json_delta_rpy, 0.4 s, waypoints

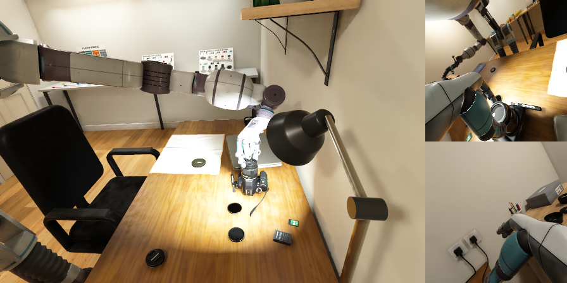R 460 -577 917, 88 32 -35, 39 -90 17, 119, tips 21 -14 152, 30 130 154, 6 130 155. L 764 239 868, -3 -11 -99, 81 58 -9, 35, tips 23 -19 153, 22 -93 155, 8 -55 79. Base. Camera 571 -462 1348, 7 88 -47, 99 -13 -9

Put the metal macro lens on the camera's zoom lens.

{"right": {"position": {"x": 0.1, "y": -0.5, "z": -0.5}, "index": {"index_x": 0.0, "index_y": -0.1, "index_z": 0.0}}, "left": {"position": {"x": 0.0, "y": 0.0, "z": 2.0}, "rotation": {"roll": 0.4, "pitch": 0.2, "yaw": 0.6}, "grip": 0.16, "thumb": {"thumb_x": -0.5, "thumb_y": -10.9, "thumb_z": -1.0}, "index": {"index_x": 0.8, "index_y": 8.4, "index_z": -1.0}, "middle": {"middle_x": 0.0, "middle_y": 0.0, "middle_z": -0.1}}, "base": {"forward": 0.0, "left": -0.3, "turn_left": 0.0}}
